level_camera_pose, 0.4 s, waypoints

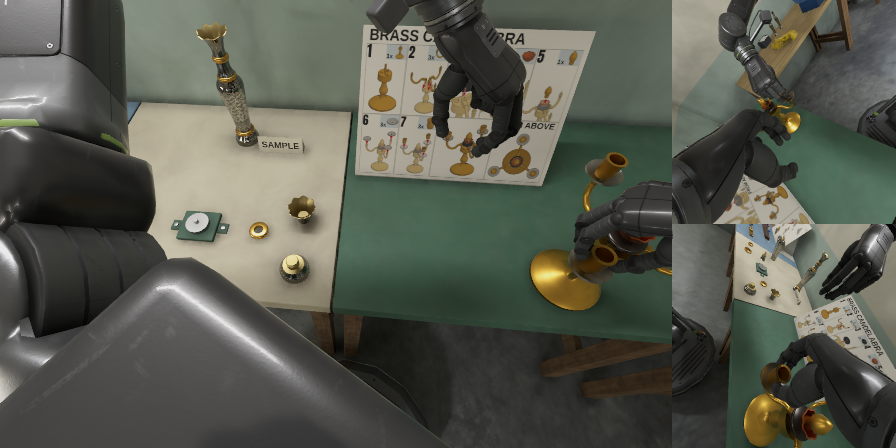R 333 392 185, -1 100 0, -79 -1 62, 23, tips 15 28 124, 24 67 126, 6 65 126, -10 40 63, -21 39 57. L 158 315 325, 0 100 0, -84 0 54, 36, tips 15 -21 124, 24 -73 126, 6 -72 125, -10 -40 66, -22 -39 59. Base. Head 35 57. Camera 607, -2 85 52, 100 2 0
R583598296499600500421499562023t500500500i500500500m500500500r500500500l500500500 L540579331500600500416500554036t500500500i500500500m500500500r500500500l500500500 B500500500 E500500

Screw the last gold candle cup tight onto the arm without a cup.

R583598296499600500402499519006t500509498i499495499m500494498l500500501 L539579331500600500416500554036
